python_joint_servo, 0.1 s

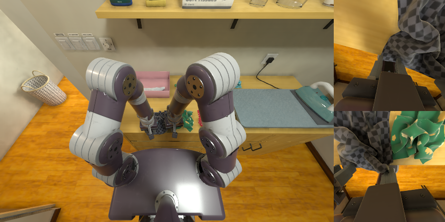R joints -34 27 -2 140 1 15 22, 289 -37 936, 0 0 -100, 18 -98 0, 2. L joints -21 15 26 131 -1 9 27, 287 103 908, 0 0 -100, 10 -100 0, 36. Torso joints 718. Base. Head 0 57. Camera 11 0 1581, 54 0 -84, 0 -100 0
right.servo_j([-0.585, 0.471, -0.040, 2.448, 0.011, 0.259, 0.390])
right.gripper.move(0.002)
left.servo_j([-0.364, 0.253, 0.448, 2.294, -0.017, 0.149, 0.479])
left.gripper.move(0.036)
torso.move(0.718)
base.move(0.000, 0.000, 0.000)
head.move(0.001, 1.000)

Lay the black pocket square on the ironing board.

right.servo_j([-0.585, 0.472, -0.040, 2.448, 0.012, 0.259, 0.389])
right.gripper.move(0.004)
left.servo_j([-0.365, 0.271, 0.461, 2.286, -0.015, 0.126, 0.465])
